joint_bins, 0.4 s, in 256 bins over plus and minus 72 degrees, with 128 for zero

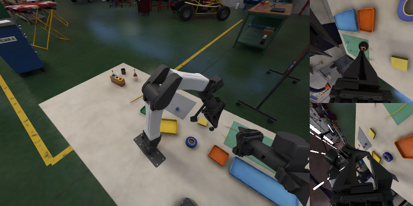R joints 46 -6 130 -6 71 -89, 366 31 166, 36 83 -44, -34 -32 -88, 38. L joints 10 5 109 46 48 9, 349 126 125, 13 -71 -70, 21 70 -68, 3. Camera -107 61 647, 46 53 -72, 75 -66 0

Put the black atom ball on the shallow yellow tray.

126 125 129 128 128 128 128 115 103 146 141 141 93 0
